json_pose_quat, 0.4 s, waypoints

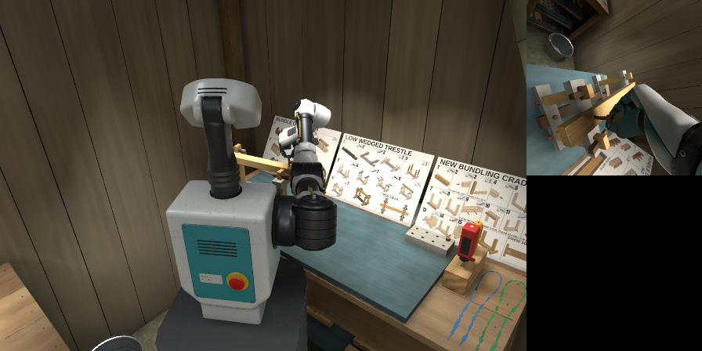R 688 -24 312, 42 9 -90, -16 99 3, 3, tips 15 34 125, 16 59 126, 6 45 63, -10 43 57, -21 42 51. Base. Camera -678 -250 960, 86 21 -47, 20 -98 -7
{"arm": {"position": [0.688, -0.024, 0.312], "rotation": [0.218, -0.076, 0.973, 0.030], "gripper": 0.003, "thumb": [0.015, 0.034, 0.125], "index": [0.016, 0.059, 0.126], "middle": [0.006, 0.045, 0.063], "ring": [-0.010, 0.043, 0.057], "little": [-0.021, 0.042, 0.051]}, "base": [0.000, 0.000, 0.000]}

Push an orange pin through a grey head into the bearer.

{"arm": {"position": [0.688, -0.024, 0.306], "rotation": [0.219, -0.078, 0.972, 0.024], "gripper": 0.000, "thumb": [0.017, 0.045, 0.122], "index": [0.017, 0.049, 0.123], "ring": [-0.010, 0.042, 0.056]}}
